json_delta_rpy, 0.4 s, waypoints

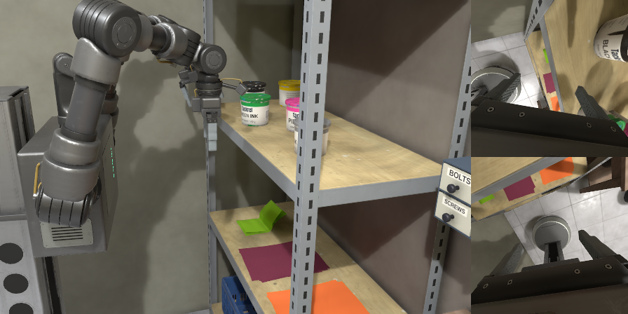R 404 -66 1066, 0 0 -100, 0 -100 0, 110. L 436 375 1082, 32 2 -95, 90 -33 29, 110. Camera 289 -1191 1407, 15 93 -33, 99 -16 0

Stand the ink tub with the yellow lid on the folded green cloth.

{"right": {"position": {"x": 0.6, "y": 0.3, "z": 0.3}}, "left": {"position": {"x": 129.6, "y": 10.7, "z": 97.7}, "rotation": {"roll": 25.1, "pitch": 12.3, "yaw": 4.7}}}
